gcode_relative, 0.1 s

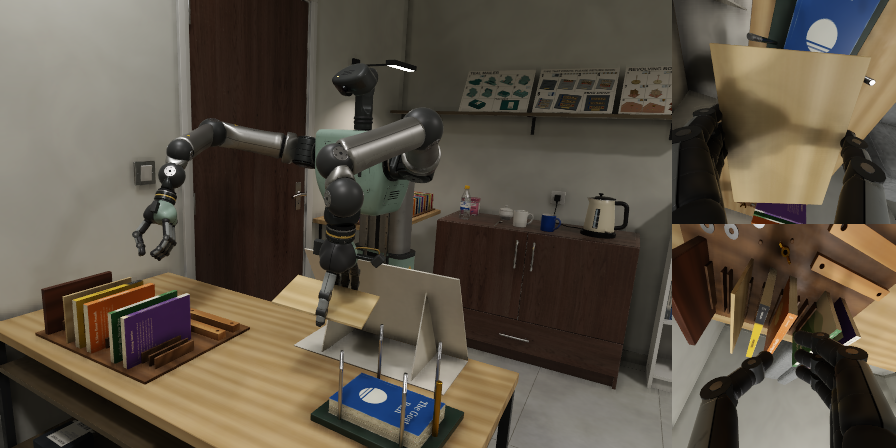R 715 -220 226, 45 23 -86, -58 81 -9, 23, tips 0 -22 145, 23 20 147, 0 19 147, -23 20 147. L 624 384 224, -10 -16 -98, 93 34 -15, 125, tips 0 73 146, 23 -69 146, 0 -70 147, -23 -69 146. Base. Camera 1349 1002 592, -74 -64 -21, -66 75 4

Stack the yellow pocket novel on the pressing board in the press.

T1 G91 G1 X9.3 Y-8.6 Z-10.3 A0.2 B2.8 C-7.1 S23.6
T2 G91 G1 X-1.9 Y23.3 Z-1.5 A1.4 B-1.1 C-2.1 S110.1
